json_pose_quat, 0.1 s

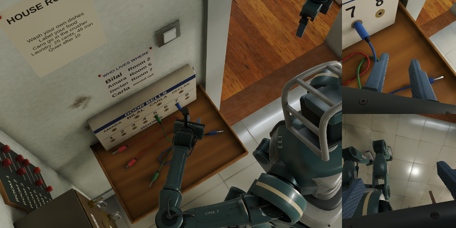R 247 -335 437, 0 0 -100, 0 -100 0, 110. L 449 58 102, 24 -65 -72, -94 -35 0, 32. Base. Camera 108 535 1536, 28 -29 -92, -82 -57 -7
{"right": {"position": [0.247, -0.335, 0.437], "rotation": [0.000, -1.000, 0.000, 0.000], "gripper": 0.110}, "left": {"position": [0.449, 0.058, 0.102], "rotation": [0.213, 0.763, -0.528, 0.307], "gripper": 0.032}, "base": [0.000, 0.000, 0.000]}

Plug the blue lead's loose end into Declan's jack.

{"left": {"position": [0.434, 0.060, 0.099], "rotation": [0.249, 0.693, -0.617, 0.278]}}
